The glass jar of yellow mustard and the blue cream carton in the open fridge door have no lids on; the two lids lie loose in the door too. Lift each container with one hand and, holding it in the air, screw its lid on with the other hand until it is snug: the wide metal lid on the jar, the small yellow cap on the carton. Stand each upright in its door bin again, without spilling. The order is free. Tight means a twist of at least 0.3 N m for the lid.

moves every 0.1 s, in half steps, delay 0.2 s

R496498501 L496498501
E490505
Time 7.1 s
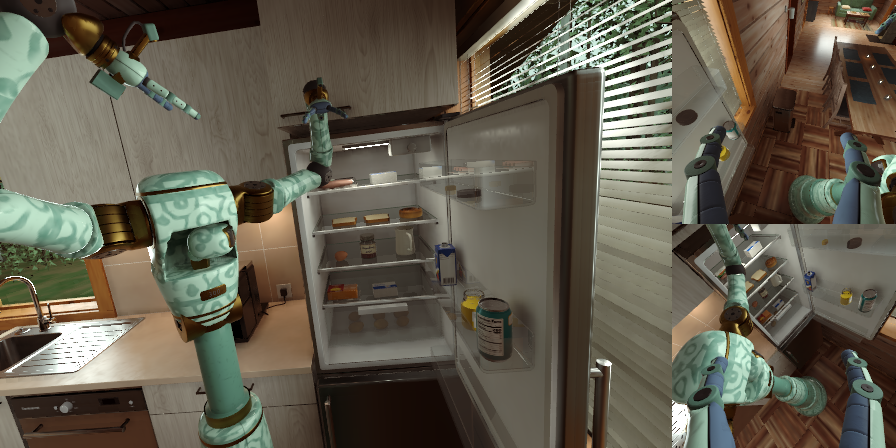C512 R445474375542558570568531434083t500451596i500549597e386497340 L497475449514552416401501485084t500550596i500451597e484509513

E464519
E432536
E406550
E397554
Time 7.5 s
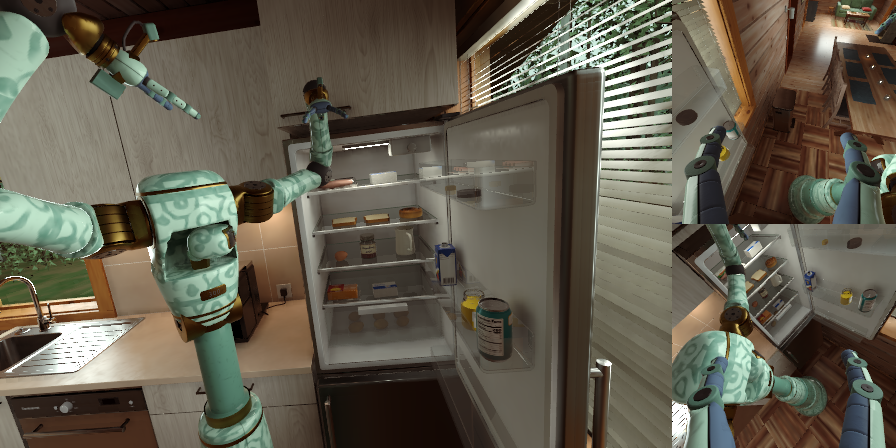C512 R445474375542558570568531434083t500451596i500549597e386497340 L497475449514552416401501485084t500550596i500451597e484509513

E409548
E439532
hold
hold
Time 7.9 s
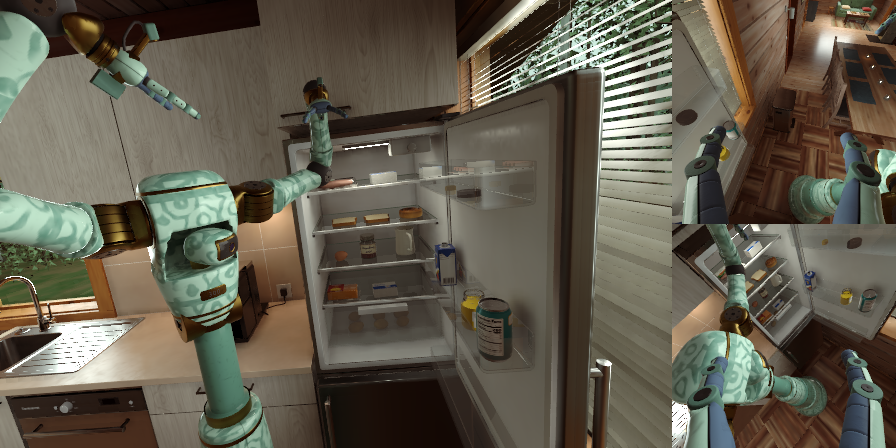C512 R445474375542558570568531434083t500451596i500549597e386497340 L497475449514552416401501485084t500550596i500451597e484509513

hold
hold
hold
hold
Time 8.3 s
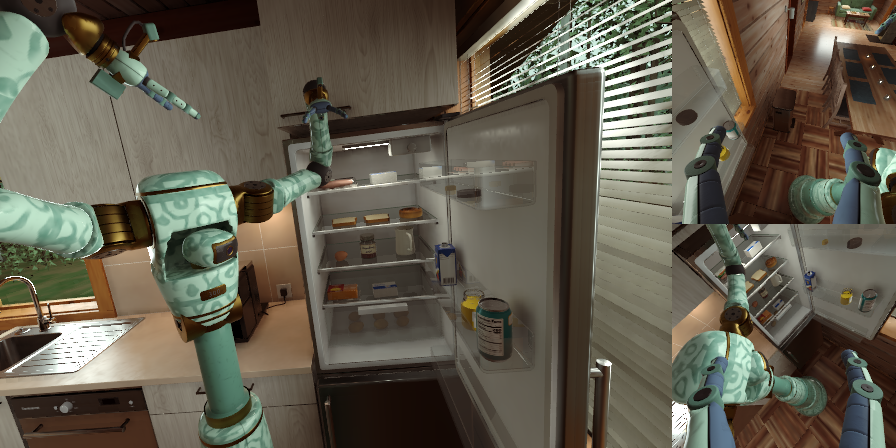C512 R445474375542558570568531434083t500451596i500549597e386497340 L497475449514552416401501485084t500550596i500451597e484509513

hold
L494498496499502503500
L491496486494504508500
L484494472488508519500e520506485
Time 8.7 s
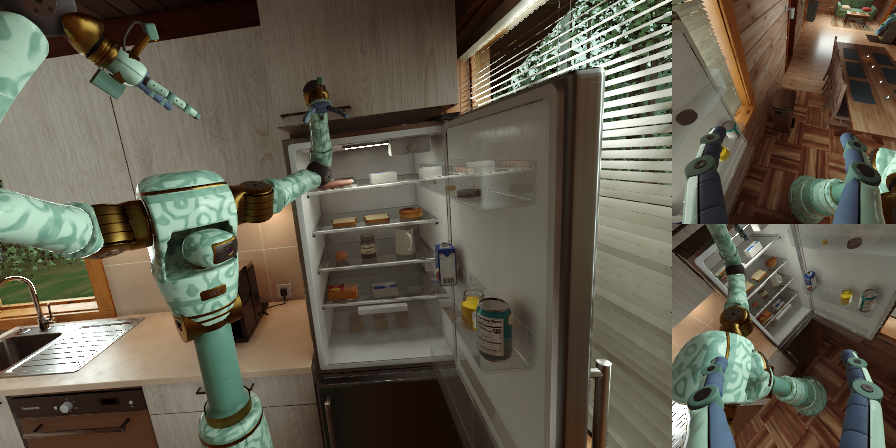C512 R445474375542558570568531434083t500451596i500549597e386497340 L497475449513552415401500485084t500550596i500451597e484509513

L478490457480512533500e532516476
R496500499 L473486446474516547500e537518468
L467480442471522563500e540524463
L462474446468528579500e545534454
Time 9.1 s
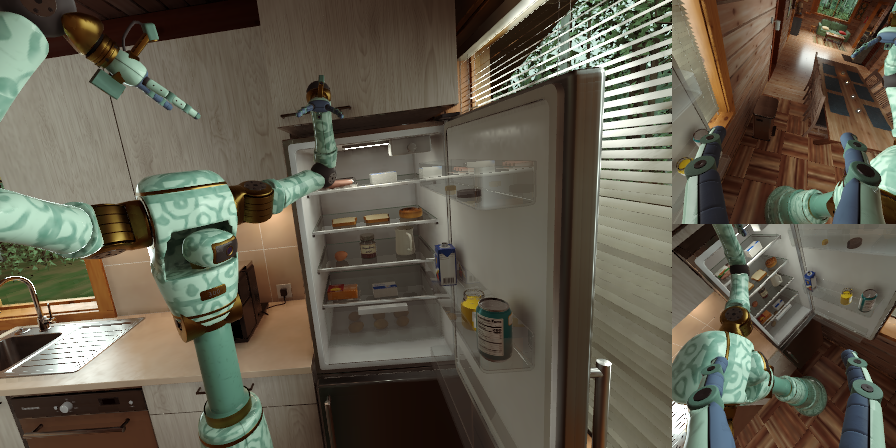C512 R445474375542558570568531434083t500451596i500549597e386497340 L493473440495540409403476495084t500550596i500451597e490511508

L463468454468532596500e548548449
Re502502499 L470464468473540616500e542562445
L487458486478548631500
L513458506481556645500
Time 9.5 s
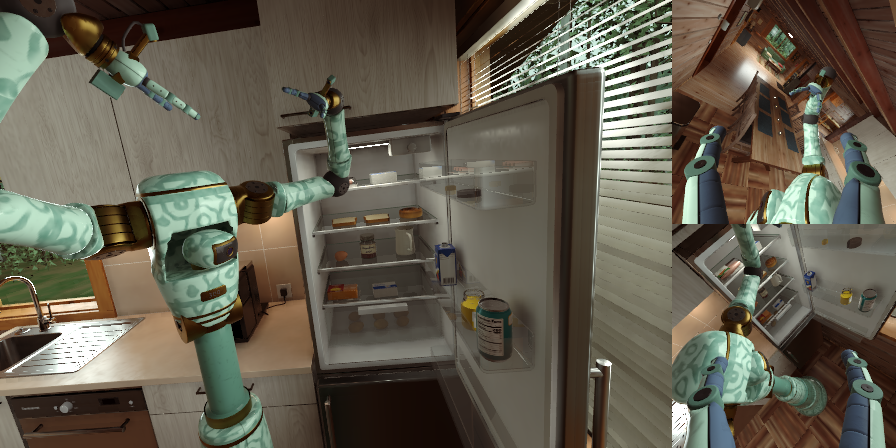C512 R445474375542558570568531434083t500451596i500549597e386497340 L485466430457501410444421526084t500550596i500451597e499521498

L545466527484566654500
L581482544484576660500
L613510558480586662500e471620455
L638548568471592660500e452624460
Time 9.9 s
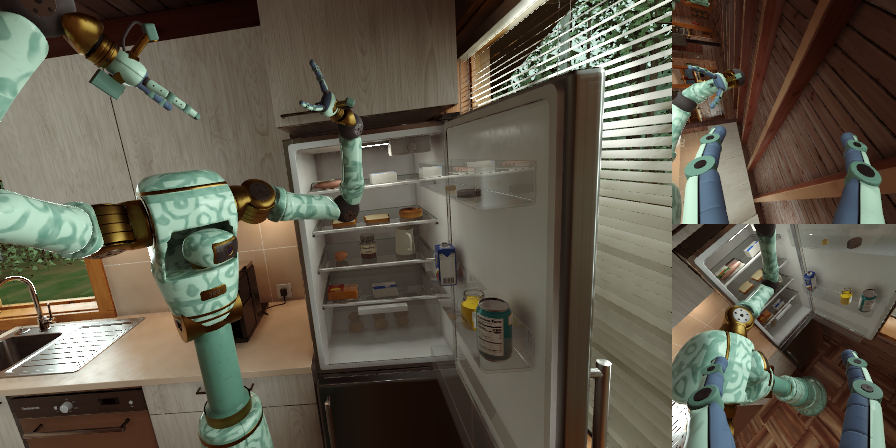C512 R445474375542558570568531434083t500451596i500549597e386497340 L495458435458434438560428535084t500550596i500451597e501542487

L651588574462592657500e432618469
L648630577449588651500
L630666582433580642500
L603694583425568632500e394582493
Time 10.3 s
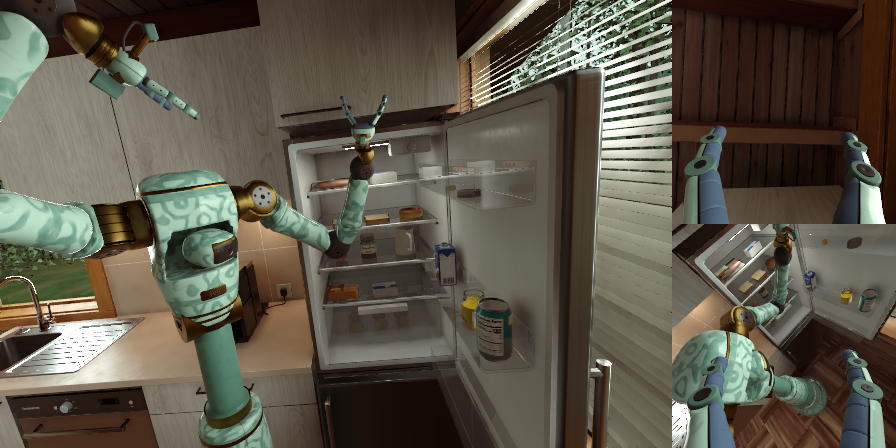C512 R445474375542558570568531434083t500450596i500549597e386497340 L528475451528409469591535478084t500550596i500451597e487567481

L569708582419552620500e388564501
L535706581418534609500e389548503
L502694578420520598500e392532502
L478676569425508583500e401520503
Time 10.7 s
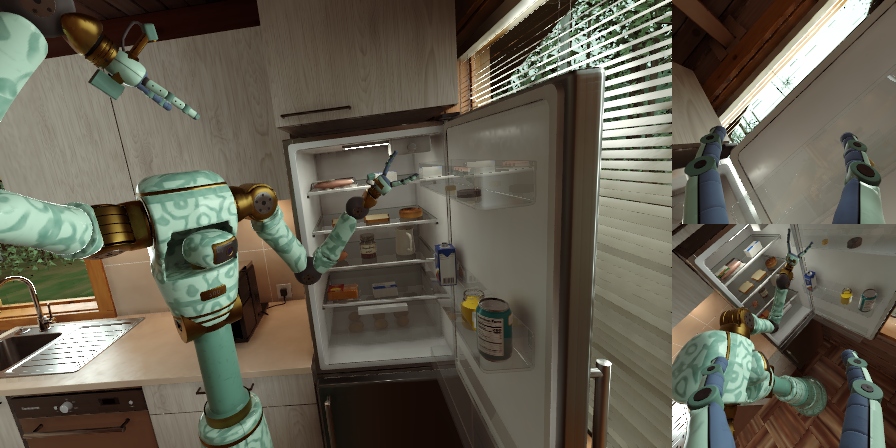C512 R445474375542558570568531434083t500450596i500549597e386497340 L546519469588453489520558421084t500550596i500451597e462582481

L462650560433498570500e414512503
L455620552444492558500e429504502
L455592541456490545500e443500501
L464564530471492531500e460498499
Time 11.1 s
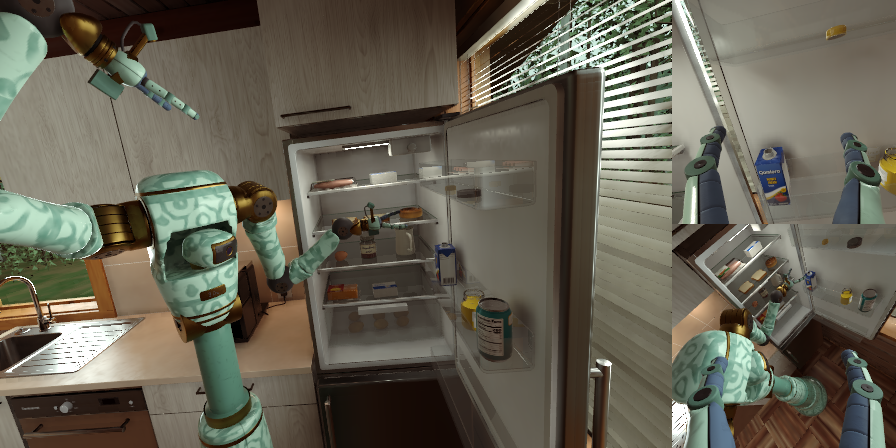C512 R444474375542558570568531434083t500450596i500549597e386497340 L540553482600503499498515401084t500550596i500451597e443585482

L477536519483494519500e477498500
L488514508492498507500e491500499
Le499502498
hold
